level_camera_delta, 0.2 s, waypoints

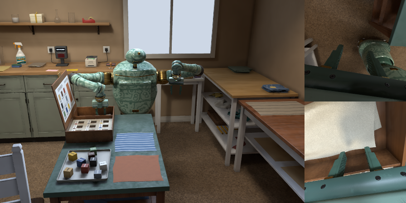R -369 772 1862, 1 100 -1, 100 -1 10, 44. L 188 643 2023, 0 100 1, -100 0 8, 56. Base. Camera 834, 0 33 94, 100 -1 0

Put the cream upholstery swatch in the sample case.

R526477504500500500500 L500500500 B500500500
